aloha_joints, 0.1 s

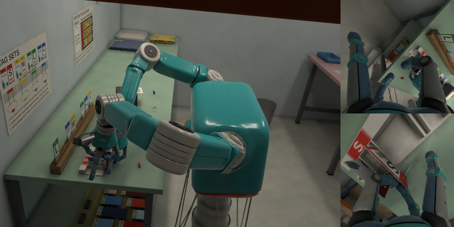R joints 121 19 -107 92 -73 57 89, 435 36 31, 17 0 -99, -99 0 -17, 0, tips 0 -6 111, 77 0 121, 0 6 112, -76 0 122. L joints 126 80 -105 120 -67 65 56, 435 236 186, 20 -18 -96, 98 -1 21, 24, tips 0 19 112, 90 0 114, 0 -18 111, -92 0 112. Torso joints 308. Base. Camera 224 1045 788, 0 -89 -46, -100 -4 8
[2.204, 1.399, -1.827, 2.088, -1.164, 1.142, 0.984, 0.19, 0.000, 0.019, 0.112, 0.090, 0.000, 0.114, 0.000, -0.018, 0.111, -0.092, 0.000, 0.112, 2.108, 0.325, -1.873, 1.599, -1.275, 0.988, 1.558, 0.00, 0.000, -0.006, 0.111, 0.077, 0.000, 0.121, 0.000, 0.006, 0.112, -0.076, 0.000, 0.122, 0.308, 0.000, 0.000, 0.000]

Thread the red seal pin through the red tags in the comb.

[2.204, 1.399, -1.827, 2.087, -1.164, 1.141, 0.984, 0.19, 0.000, 0.019, 0.112, 0.094, 0.000, 0.110, 0.000, -0.018, 0.111, -0.095, 0.000, 0.109, 2.108, 0.325, -1.873, 1.599, -1.275, 0.988, 1.558, 0.00, 0.000, 0.000, 0.106, 0.076, 0.000, 0.121, 0.000, -0.004, 0.105, -0.076, 0.000, 0.122, 0.308, 0.000, 0.000, 0.000]
